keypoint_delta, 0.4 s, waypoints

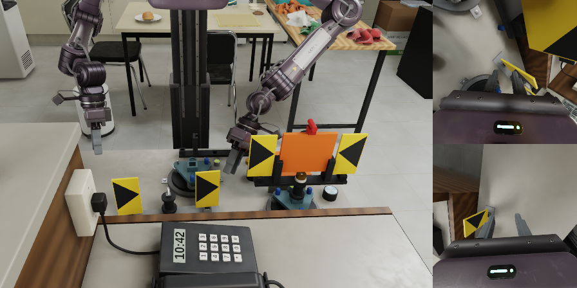R -325 592 795, 2 94 -34, -40 32 86, 44. L 58 641 769, -37 80 -47, -41 -59 -69, 30. Base. Camera 764, 2 58 81, 100 -3 0

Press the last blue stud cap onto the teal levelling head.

R499500500 L501540513520483472556477436 B500500500
